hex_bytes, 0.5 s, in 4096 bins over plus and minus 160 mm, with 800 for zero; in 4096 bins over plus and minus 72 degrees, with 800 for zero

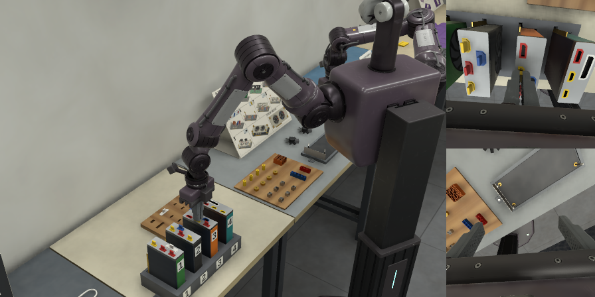R 430 982 1887, 0 100 0, 91 0 42, 110. L -74 1033 1256, 0 100 0, 59 0 81, 3. Base. Camera 1221, 0 53 85, 100 0 0

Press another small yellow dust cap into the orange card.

7FD8118018008008000007F68108BE800800800FFF800800800
